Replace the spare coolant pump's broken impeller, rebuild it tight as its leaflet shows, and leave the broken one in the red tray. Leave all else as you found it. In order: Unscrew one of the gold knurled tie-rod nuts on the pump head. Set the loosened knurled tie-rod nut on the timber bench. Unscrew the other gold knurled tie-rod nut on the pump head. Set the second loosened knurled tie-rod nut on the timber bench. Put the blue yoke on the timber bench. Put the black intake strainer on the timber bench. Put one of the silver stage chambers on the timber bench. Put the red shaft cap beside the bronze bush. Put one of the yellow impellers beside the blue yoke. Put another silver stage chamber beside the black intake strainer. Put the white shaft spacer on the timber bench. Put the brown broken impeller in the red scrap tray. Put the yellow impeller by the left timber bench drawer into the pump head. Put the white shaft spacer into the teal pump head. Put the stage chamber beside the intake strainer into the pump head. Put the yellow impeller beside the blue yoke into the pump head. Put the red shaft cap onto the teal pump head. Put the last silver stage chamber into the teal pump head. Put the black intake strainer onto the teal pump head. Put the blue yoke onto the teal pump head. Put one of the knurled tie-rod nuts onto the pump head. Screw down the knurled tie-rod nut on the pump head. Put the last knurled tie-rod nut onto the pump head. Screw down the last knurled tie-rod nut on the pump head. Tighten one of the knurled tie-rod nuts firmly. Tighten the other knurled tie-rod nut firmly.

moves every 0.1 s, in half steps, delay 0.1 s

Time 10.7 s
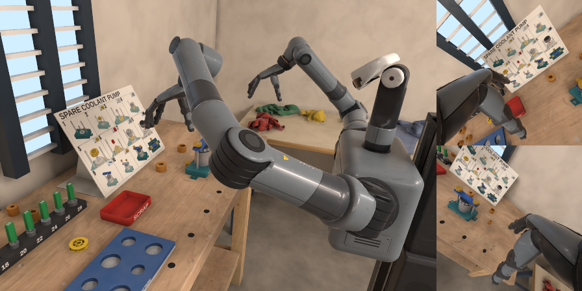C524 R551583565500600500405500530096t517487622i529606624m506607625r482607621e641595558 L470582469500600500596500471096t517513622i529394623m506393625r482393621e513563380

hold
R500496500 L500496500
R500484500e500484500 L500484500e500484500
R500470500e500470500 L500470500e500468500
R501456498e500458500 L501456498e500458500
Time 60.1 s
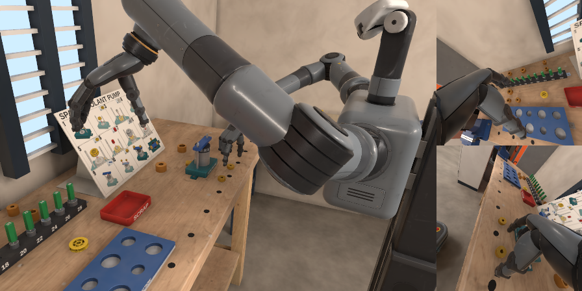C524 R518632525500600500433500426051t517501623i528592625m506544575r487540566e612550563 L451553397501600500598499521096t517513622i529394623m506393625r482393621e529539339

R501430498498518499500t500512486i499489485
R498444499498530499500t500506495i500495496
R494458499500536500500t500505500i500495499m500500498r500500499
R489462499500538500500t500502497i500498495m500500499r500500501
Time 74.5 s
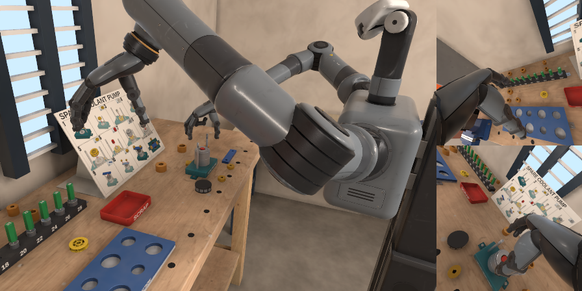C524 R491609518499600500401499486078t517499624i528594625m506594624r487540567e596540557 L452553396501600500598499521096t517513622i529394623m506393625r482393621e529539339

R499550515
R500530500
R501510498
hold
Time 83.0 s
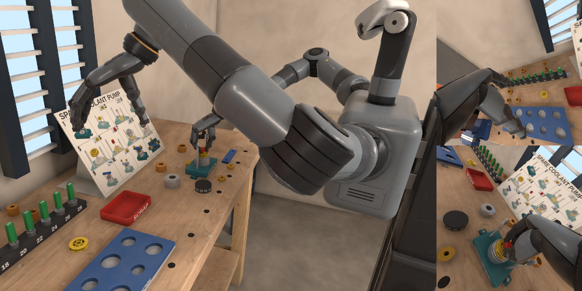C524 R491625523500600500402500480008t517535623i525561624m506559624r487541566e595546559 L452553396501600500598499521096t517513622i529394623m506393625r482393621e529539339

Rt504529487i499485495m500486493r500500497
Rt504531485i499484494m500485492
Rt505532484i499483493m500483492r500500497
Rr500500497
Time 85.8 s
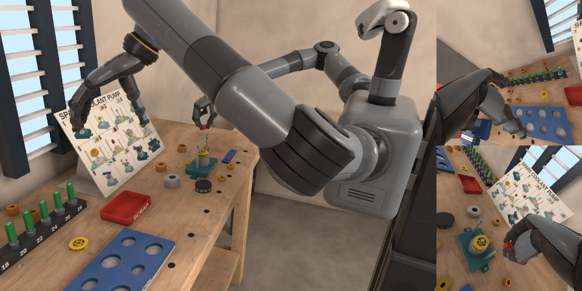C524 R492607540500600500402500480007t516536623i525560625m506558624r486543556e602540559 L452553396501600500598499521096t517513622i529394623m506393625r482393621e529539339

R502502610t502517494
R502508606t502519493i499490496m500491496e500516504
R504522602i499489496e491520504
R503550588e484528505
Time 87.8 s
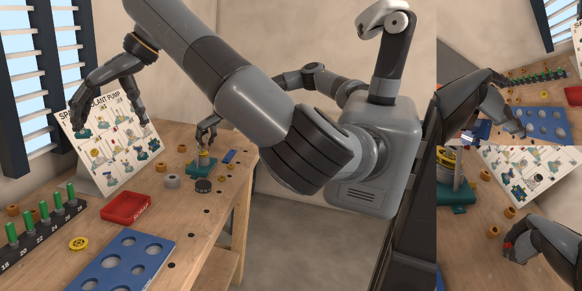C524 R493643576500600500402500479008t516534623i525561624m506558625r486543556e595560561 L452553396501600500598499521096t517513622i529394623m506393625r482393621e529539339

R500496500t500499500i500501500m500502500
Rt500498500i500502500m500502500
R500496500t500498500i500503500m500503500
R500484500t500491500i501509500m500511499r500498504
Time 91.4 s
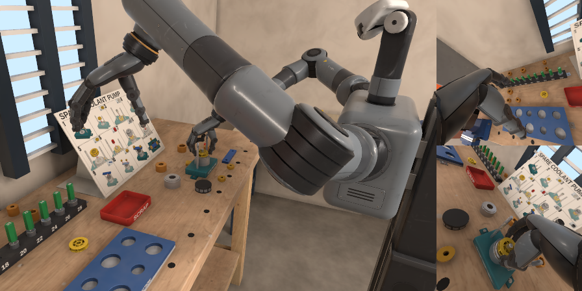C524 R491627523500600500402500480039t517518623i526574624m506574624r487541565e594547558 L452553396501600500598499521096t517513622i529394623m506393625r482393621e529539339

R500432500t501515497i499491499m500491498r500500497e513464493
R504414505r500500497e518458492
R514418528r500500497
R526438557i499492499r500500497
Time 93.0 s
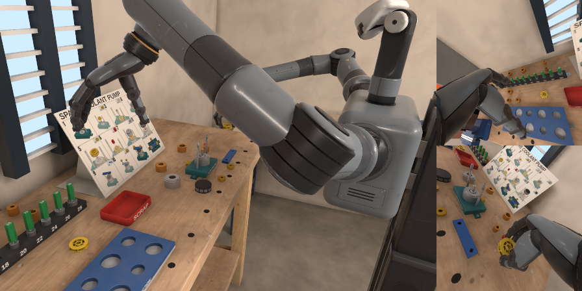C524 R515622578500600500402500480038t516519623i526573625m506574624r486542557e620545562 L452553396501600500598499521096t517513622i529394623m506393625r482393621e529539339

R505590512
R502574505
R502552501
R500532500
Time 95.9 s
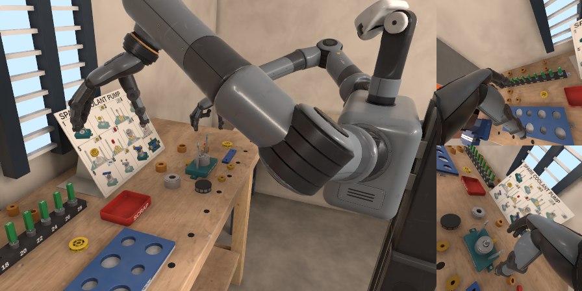C524 R494606531500600500402500480077t517499624i528594625m506594625r487540566e603537558 L452553396501600500598499521096t517513622i529394623m506393625r482393621e529539339

R491586479
R498584499
R501564503
R502534501
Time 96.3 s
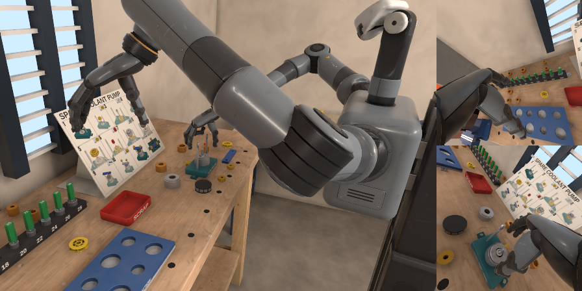C524 R490622523500600500402500480078t517499624i528594625m506594625r487540566e594543558 L452553396501600500598499521096t517513622i529394623m506393625r482393621e529539339

hold
hold
hold
R503524504t500503500i500499500m500497500e494504499
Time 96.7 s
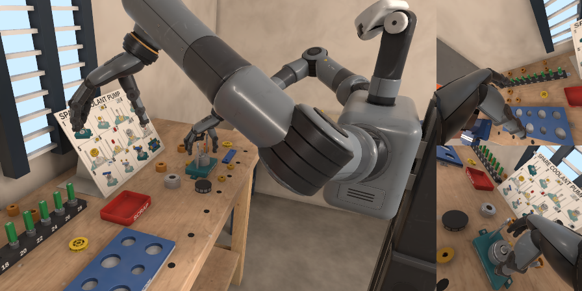C524 R490626523500600500402500480078t517499624i528594625m506594625r487540566e593545558 L452553396501600500598499521096t517513622i529394623m506393625r482393621e529539339

R503544504t500509500i499493500m500492500
R501540503t500512500i499490500m500488500
R500524500t500512500i499490500m500488500
R501510498t500511500i499490500m500489500
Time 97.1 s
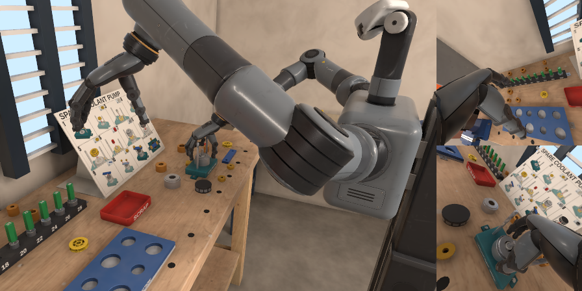C524 R491632523500600500402500480067t517505624i527589625m506588625r487540566e592548558 L452553396501600500598499521096t517513622i529394623m506393625r482393621e529539339

Rt500498500i499491500m500495500
Rt500499500i500500499m500499500
R502498501t501508500i500499500m500497499r500500499
R502482501t501516498i500496499m500494498r500500497
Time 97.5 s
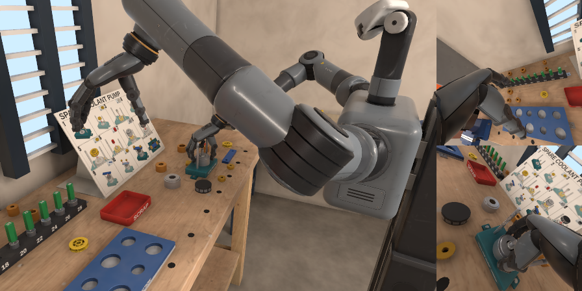C524 R491634523500600500402500480054t517510624i527581625m506580625r487540566e592549558 L452553396501600500598499521096t517513622i529394623m506393625r482393621e529539339

R502458501t501520497i499492499m500491497
R500426500t501517498r500500497
R501402498t501518498i499489499m500488498r500500497
R500388496r500500497e524448490
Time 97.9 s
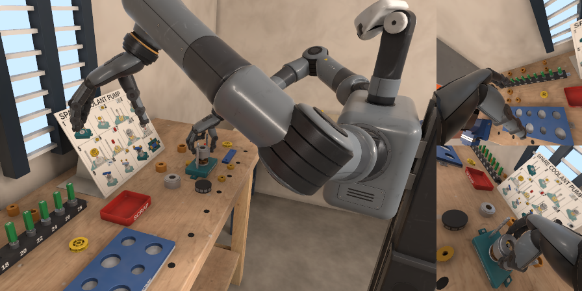C524 R491626524500600500402500480050t517513623i527581625m506580624r487540563e594545558 L452553397501600500598499521096t517513622i529394623m506393625r482393621e529539339

R502392488t501519497i499490499r500500497e520452488
R508418455m500490498r500500497e507464488
R514452419e493474487
R515478399r500501498
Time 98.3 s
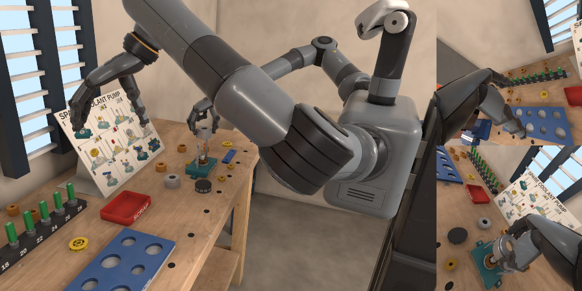C524 R492603517500600500402500480050t517513624i527580625m506579625r487540559e598535556 L452553397501600500598499521096t517513622i529394623m506393625r482393621e529539339

R517492391
R518502390
R517508391r500501499
R517522396e447494472
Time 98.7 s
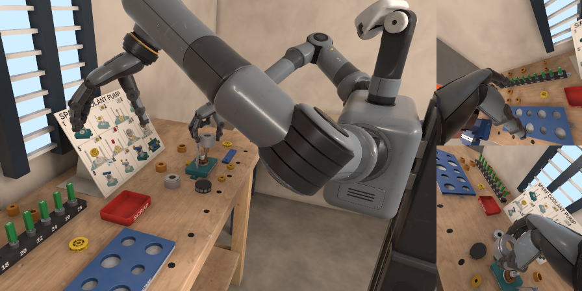C524 R496602494500600500402500480050t517513624i527580625m506579625r487541557e592533553 L452553396501600500598499521096t517513622i529394623m506393625r482393621e529539339

R518542403
R515564417
R511582433
R508596455
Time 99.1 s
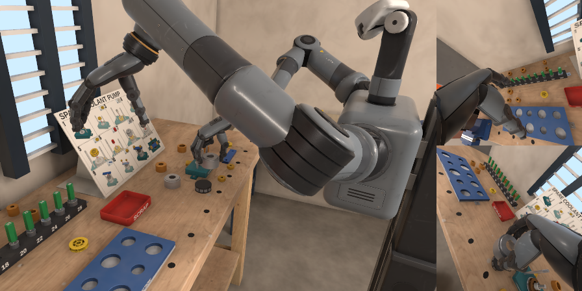C524 R499613474500600500402500480050t517513624i527580625m506579625r487542557e579535547 L452553396501600500598499521096t517513622i529394623m506393625r482393621e529539339

R505602473e454568489
R502596488e467562494
R503582495
R503558499
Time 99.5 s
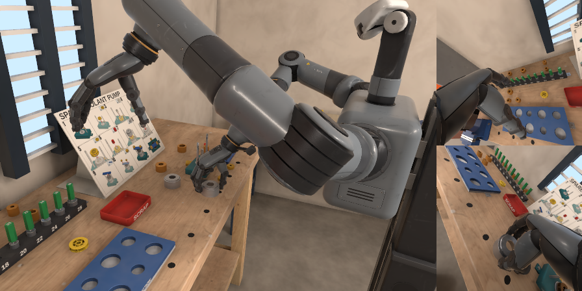C524 R499632468500600500402500480050t517513624i527580625m506579625r487542557e569548545 L452553396501600500598499521096t517513622i529394623m506393625r482393621e529539339

R502536501500500500500
R500516500
hold
hold
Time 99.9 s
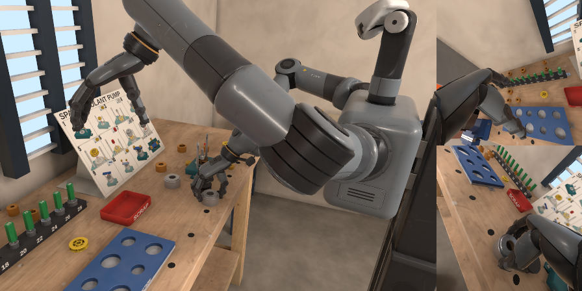C524 R500640468499600500402499480050t517512623i527580625m506579625r487542557e567555545 L452553396501600500598499521096t517513622i529394623m506393625r482393621e529539339

hold
Rt501515498i500494499m500492498
R500502500t500505500i500498500m500497500
R500500500t500499500i500501500m500501500
R500494500t500499500i500501500m500501500
R501472503t500499500i500502500m500502500
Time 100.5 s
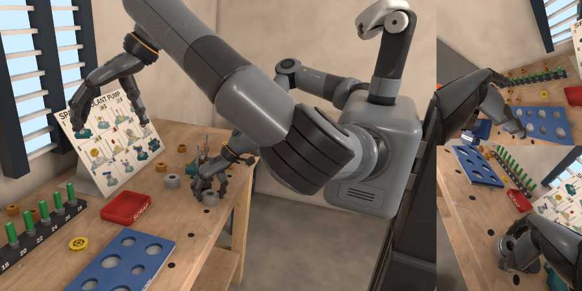C524 R500640468500600500402500480053t516511623i527581625m506580625r487542557e567555545 L452553396501600500598499521096t517513622i529394623m506393625r482393621e529539339

R501442503t500498500i500502500m500502500
R501416507t500495500i501505500m500507500r500499502e523436503
R498400517i501506500m500507500r500499505e533422502
R495398534r500498506e547426509
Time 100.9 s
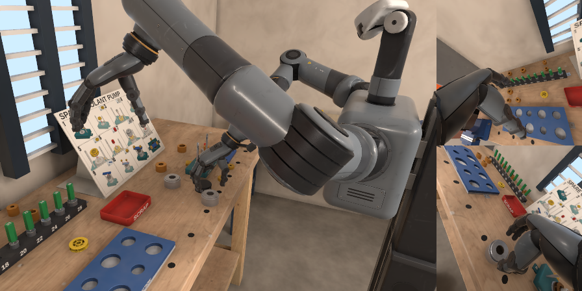C524 R499626469499600500402499480061t516507624i527585625m506585625r487542558e570547545 L452553396501600500598499521096t517513622i529394623m506393625r482393621e529539339

R492408553r500499506e558438515
R488428573r500500505
R486448590t501500500
R484468602r500500502
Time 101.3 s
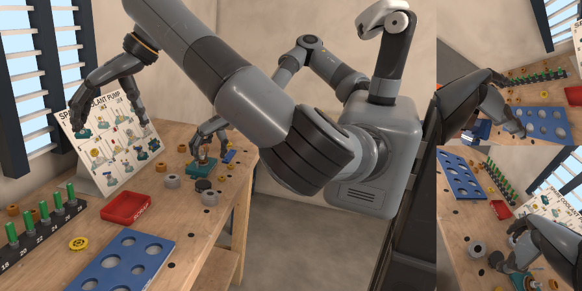C524 R497609482499600500402499479066t516505623i527588625m506588625r487540565e582534548 L452553396501600500598499521096t517513622i529394623m506393625r482393621e529539339

R481484608
R481496608e541500517
R481500608e535502514
R482508606e526508514
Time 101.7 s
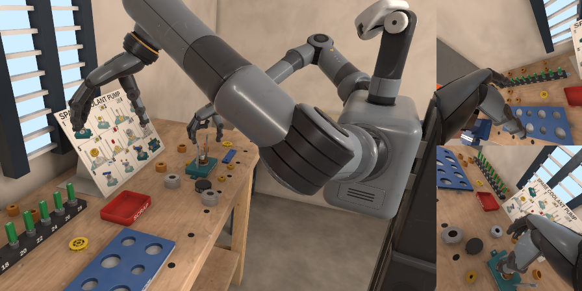C524 R494606502500600500402500479066t517505623i527588625m506588625r487540566e593533553 L452553396501600500598499521096t517513622i529394623m506393625r482393621e529539339

R486524599e516516513
R489556567e499526511
R495586531e485534508
R498584508
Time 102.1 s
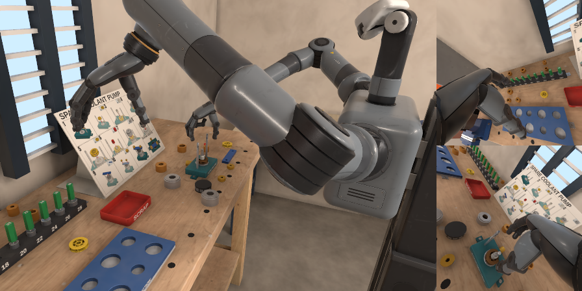C524 R491614523500600500402500480066t517505623i527588625m506588625r487540567e596537556 L452553397501600500598499521096t517513622i529394623m506393625r482393621e529539339

R500564500
R502534496
R503510499
hold
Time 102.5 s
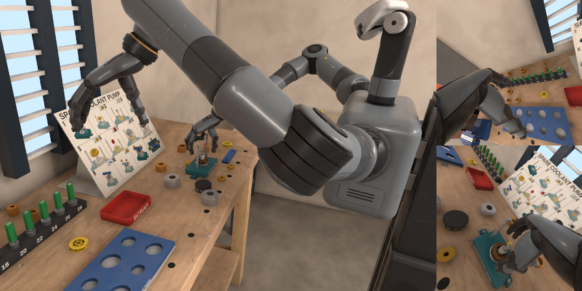C524 R491626523500600500402500479066t517505623i527588625m506588625r487540567e593543557 L452553396501600500598499521096t517513622i529394623m506393625r482393621e529539339

hold
R500522500t500503500i500496500m500497500
R501540503t500509500i499491500m500492500
R501532503t500513500i499488500m500488500
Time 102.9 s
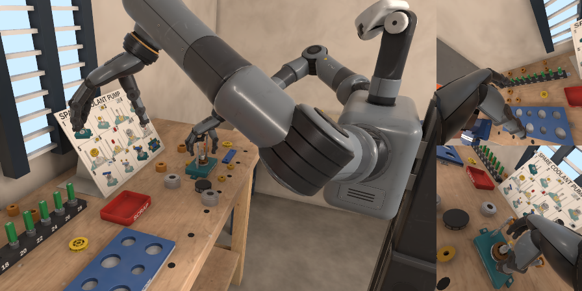C524 R491629523500600500402500479063t517507623i527586625m506586625r487540567e593544557 L452553396501600500598499521096t517513622i529394623m506393625r482393621e529539339

Rt500512500i499488500m500488500
Rt500510500i499488500m500487500
Rt500509500i499488500m500487500
Rt500509500i499488500m500487500
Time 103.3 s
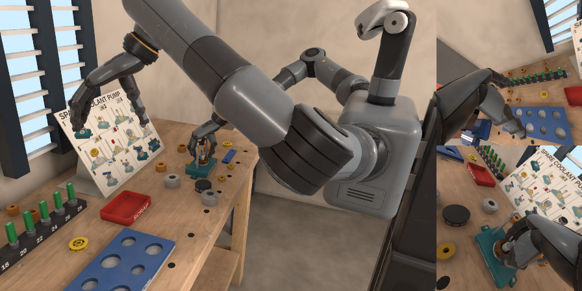C524 R491631523500600500402500480033t517521624i526570625m506570625r487540567e592546558 L452553396501600500598499521096t517513622i529394623m506393625r482393621e529539339

Rt500510500i499490500m500494499
Rt500510500i499495500m500494499
Rt500500499i500499499m500498499
Rt500502499i500497499m500496499r500500499
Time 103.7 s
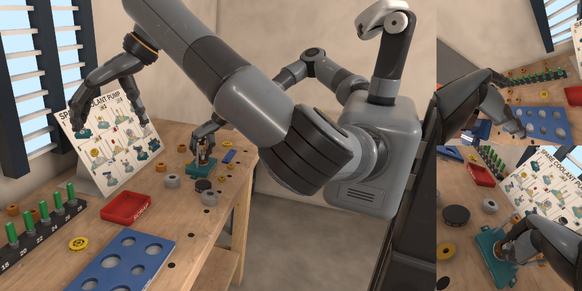C524 R491631523500600500402500480012t517532624i525560625m506560624r487540567e592546558 L452553396501600500598499521096t517513622i529394623m506393625r482393621e529539339

Rt501506497i500495498m500495498r500500497
Rt501505499i500496499m500496499
R502496501t500502499i500498499m500498499r500500497
R503480499t500503499i500497499m500498499r500500497
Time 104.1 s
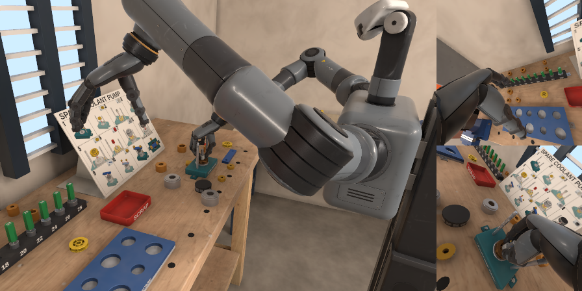C524 R491631523500600500402500479010t517532623i525559624m506558624r487540564e592546558 L452553396501600500598499521096t517513622i529394623m506393625r482393621e529539339

R503460499t500505499i500496499m500497499r500500497
R502430501r500500497e517460493
R502410496t500506498i499494498m500495498r500500497e519452490
R494408474t500507498i499493498m500493498e507458488
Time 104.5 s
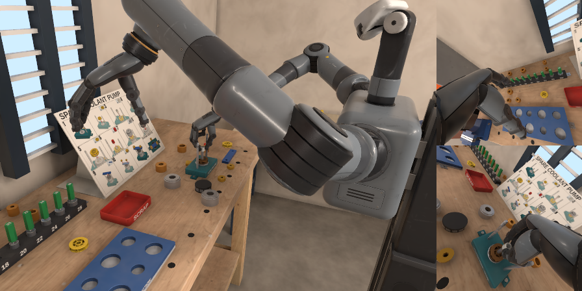C524 R491623523500600500402500480009t517533622i525560624m506558624r487540560e594542557 L452553396501600500598499521096t517513622i529394623m506393625r482393621e529539339

R484424450t501508498m500494498r500501498e487466482
R473456424t501508498i500495499m500496499
R465486404r500501499
R463500396r500501499 L496500498
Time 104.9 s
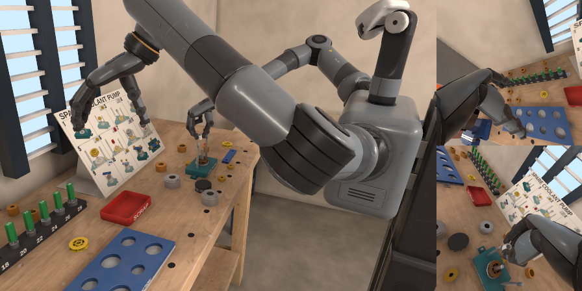C524 R488607514500600500402500480009t517532623i524558624m506556624r487541558e592534553 L452553397501600500598499521096t517513622i529394623m506393625r482393621e529539339

R463504396e430496458
R466514398e430500453
R468528403t501509498m500496498r500501499e432512454
R472554417t501510497i500495498m500495497e435530461 L502500501
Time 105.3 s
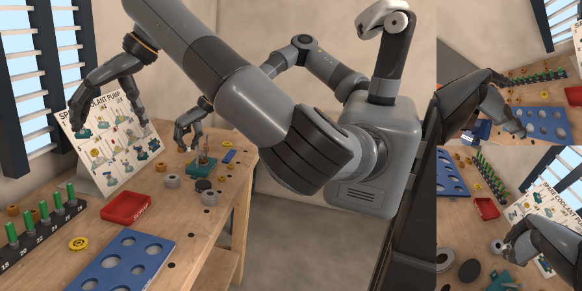C524 R479609488500600500402500480009t517532623i524558624m506556624r487542557e576534544 L452553396501600500598499521096t517513622i529394623m506393625r482393621e529539339

R475574432t502512497i500494498m500494497e441544466
R483592452t502513496e449558473
R489600469e461568484
R496596486t501512496i499493497e474566493
